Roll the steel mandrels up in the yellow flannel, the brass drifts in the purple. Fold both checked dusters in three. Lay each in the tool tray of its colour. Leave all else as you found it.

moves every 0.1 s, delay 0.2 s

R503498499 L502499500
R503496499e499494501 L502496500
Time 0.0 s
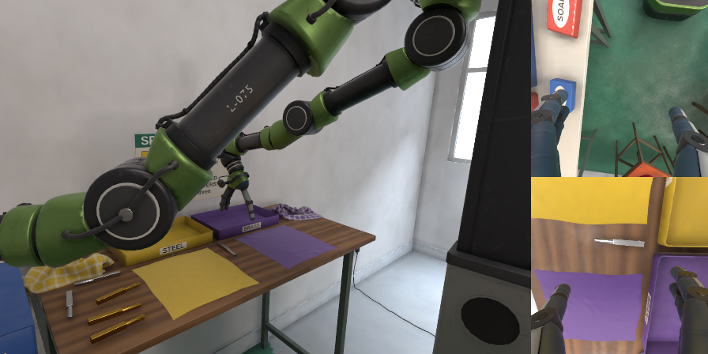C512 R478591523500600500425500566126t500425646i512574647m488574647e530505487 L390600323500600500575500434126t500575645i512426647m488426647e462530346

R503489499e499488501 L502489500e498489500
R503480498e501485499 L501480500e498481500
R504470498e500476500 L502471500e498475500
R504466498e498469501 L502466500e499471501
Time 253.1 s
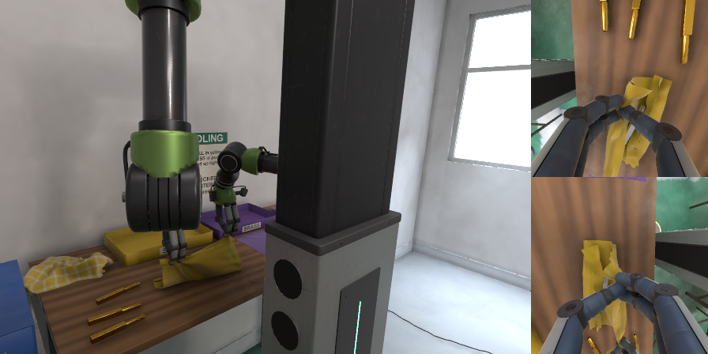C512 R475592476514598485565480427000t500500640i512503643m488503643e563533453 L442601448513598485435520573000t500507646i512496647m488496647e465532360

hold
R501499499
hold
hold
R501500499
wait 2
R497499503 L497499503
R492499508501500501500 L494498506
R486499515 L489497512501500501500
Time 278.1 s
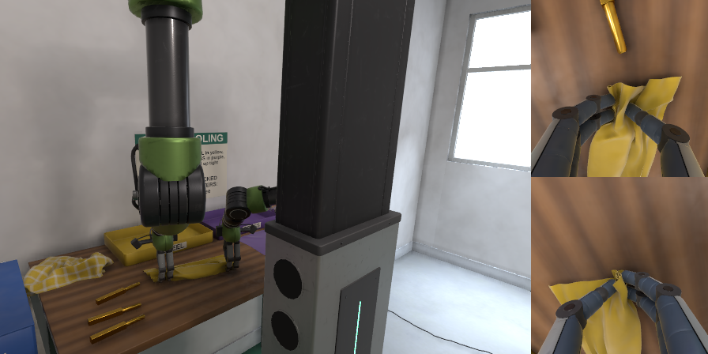C512 R476622482500600500539500408002t500490647i512510648m488510648e562533454 L429622463500600500451500587007t500513646i512488647m488488647e464535372

Rm500492499 Lt500493500i500506500m500507499
Rt500508497i500492497m500494497 Lt500498499i500507499m500508499
Rt500517492i500484493m500487493 Li500508498m500504498
Rt500525486i500477489m500481489 Li500509498
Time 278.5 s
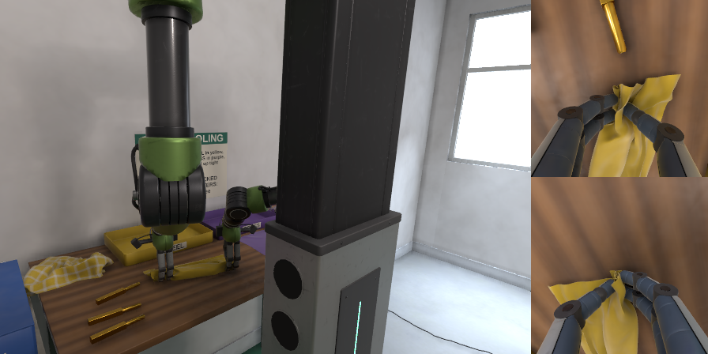C512 R476622482500600500539500408002t500488647i512509648m488506648e562533454 L429622463500600500452500587004t500511647i512490648m488490649e464535372

Rt500528484i500476488m500478488 Lt500491496i500506497m500508496
Lt500481492i500513494m500516494
Rm500479489 Lt500473486i500519490m500522490
Lt500471484i500522488m500524488
hold
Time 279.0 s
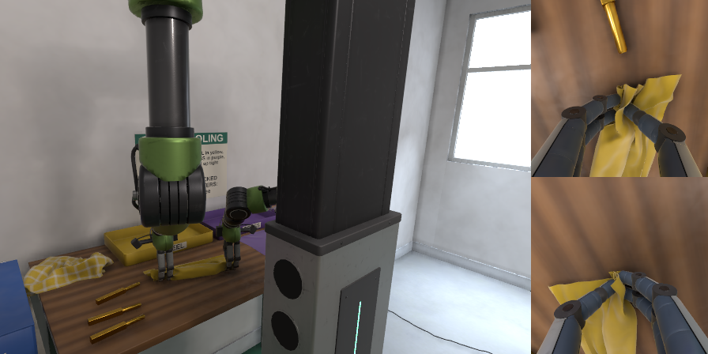C512 R476622482500600500539500408000t500490646i512507648m488506647e562533454 L429622463500600500451500587002t500511646i512493648m488492648e464535372

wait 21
R501498500 L500498499
R501495500 L501494499
R501491500 L501489500
R500487499 L501485500
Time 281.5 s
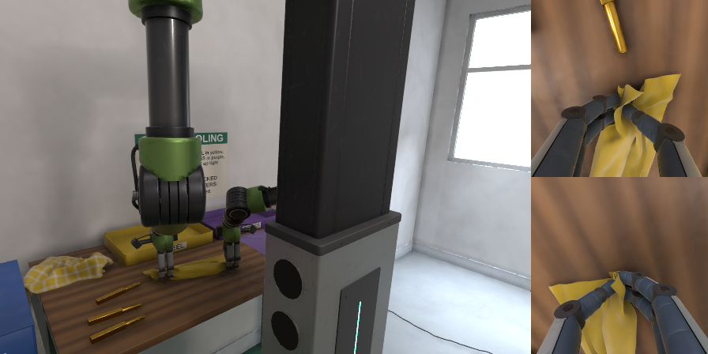C512 R476622482500600500539500408000t500490646i512507648m488506647e562533454 L429622463500600500452500587001t500511646i512493647m488492648e464535372

R501485499 L502483499
R501484499 L502482498
R501484499500499500500 L503482496
R501484499500498500500t500527485 L504483495500499501500
